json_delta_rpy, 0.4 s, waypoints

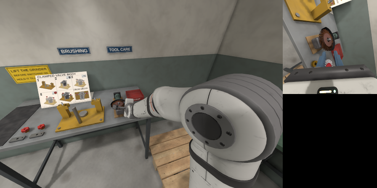R 530 352 946, 75 48 -45, 52 -1 85, 26. Base. Camera 12 162 1367, 85 12 -52, 14 -99 0

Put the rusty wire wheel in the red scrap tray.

{"arm": {"position": {"x": -20.8, "y": 32.9, "z": 30.6}, "rotation": {"roll": -1.5, "pitch": -28.6, "yaw": -1.8}}, "base": {"forward": -0.1, "left": 0.0, "turn_left": 0.0}}
